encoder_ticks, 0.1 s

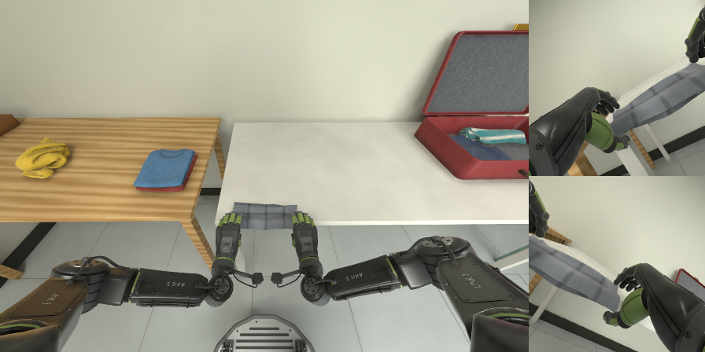R joints 49 33 -117 104 -49 -89 124, 444 -106 9, 74 8 -67, 67 0 74, 56, tips 15 11 125, 21 82 126, 4 83 125, -13 84 121, -28 85 109. L joints 38 34 -103 103 -55 -83 116, 443 92 11, 74 -7 -67, -67 0 -74, 57, tips 15 -11 124, 21 -83 125, 4 -82 125, -13 -84 121, -27 -85 110. Torso joints 415. Base. Head 0 46. Camera 102 0 625, 70 0 -72, 0 -100 0
2602,2428,719,3229,1493,1033,3459,56,15,11,125,21,82,126,4,83,125,-13,84,121,-28,85,109,2481,2438,881,3225,1427,1108,3369,57,15,-11,124,21,-83,125,4,-82,125,-13,-84,121,-27,-85,110,415,0,0,2048,2048,2570

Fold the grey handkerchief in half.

2585,2410,717,3176,1458,1026,3487,60,15,9,125,21,84,126,4,85,125,-13,85,121,-28,87,109,2468,2419,877,3170,1384,1106,3406,60,15,-9,124,21,-85,125,4,-84,125,-13,-85,121,-27,-87,110,415,0,0,2048,2048,2569
